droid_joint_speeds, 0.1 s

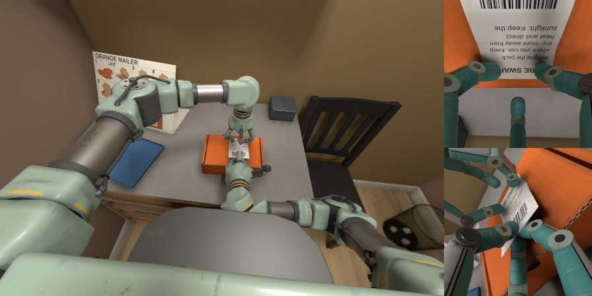R joints 38 18 -87 125 17 -129 -55, 462 -23 93, 93 1 -37, -37 -1 -93, 0, tips 0 -7 145, 4 3 146, -5 3 146. L joints 83 6 -96 75 105 -95 41, 567 -21 90, 16 0 -99, -51 86 -8, 43, tips 0 29 146, 25 -15 146, -26 -15 146. Torso joints 406. Base. Head 5 52. Camera 99 6 614, 61 5 -79, 9 -100 0

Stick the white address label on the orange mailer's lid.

[0.00, 0.00, 0.00, 0.00, 0.00, 0.00, 0.00, 0.73, 0.000, -0.082, 0.087, 0.090, 0.044, 0.128, -0.074, 0.047, 0.137, 0.00, 0.00, 0.00, 0.00, 0.00, 0.00, 0.00, 0.70, 0.000, 0.000, 0.000, 0.000, 0.000, 0.000, 0.012, 0.013, -0.001, 0.000, 0.000, 0.000, 0.00, 0.00, 0.00]
